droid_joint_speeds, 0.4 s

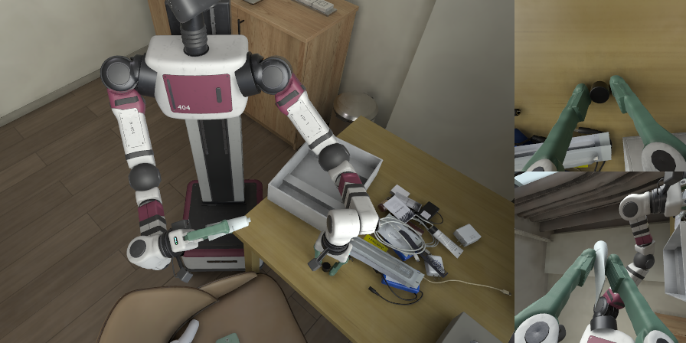R joints 45 -5 45 -70 84 -159, 495 84 242, -13 94 32, -48 22 -85, 14. L joints 32 40 68 -140 100 146, 495 352 18, 8 -4 -100, -50 -86 0, 28. Torso joints 666. Camera 910 155 983, -62 1 -79, 1 100 0

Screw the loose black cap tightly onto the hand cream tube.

[0.00, 0.00, 0.00, 0.00, 0.00, 0.00, 0.91, 0.00, 0.00, 0.00, 0.00, 0.00, 0.00, 0.88, 0.000]
